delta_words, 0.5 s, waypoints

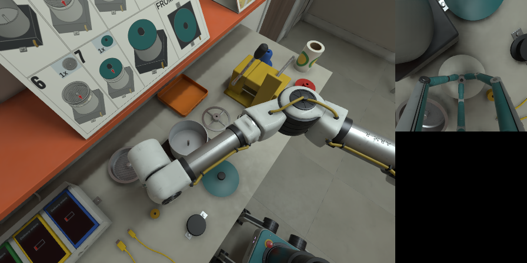R -89 706 135, 0 100 0, -25 0 -97, 16, tips 0 -14 199, 13 8 199, -12 7 199. Camera 725, 4 89 45, 100 -5 0

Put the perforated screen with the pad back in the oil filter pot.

R left 1 up 76 close 15t500512496i483490493m516490493
